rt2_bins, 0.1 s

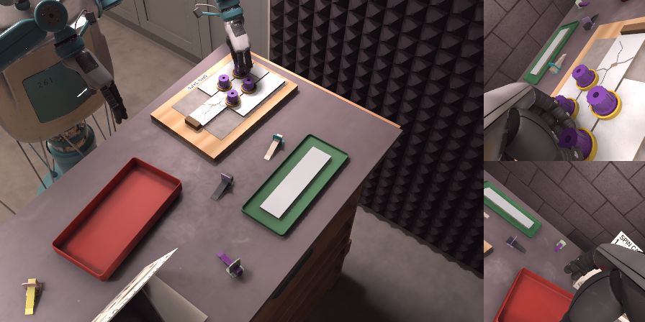R 508 -28 250, 0 0 -100, 100 0 0, 96, tips 15 -12 123, 21 106 124, 4 106 125. L 475 410 64, -1 1 -100, -97 26 1, 20, tips 15 -29 123, 24 -64 124, 6 -65 124. Base. Camera 1371 -375 1130, -47 40 -79, 69 73 -3

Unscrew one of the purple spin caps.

0 128 128 128 128 128 128 0 128 128 128 128 128 128 128 128 128 128 128 128 129 127 167 242 128 127 128 128 129 128 128 129 128 128 128 128
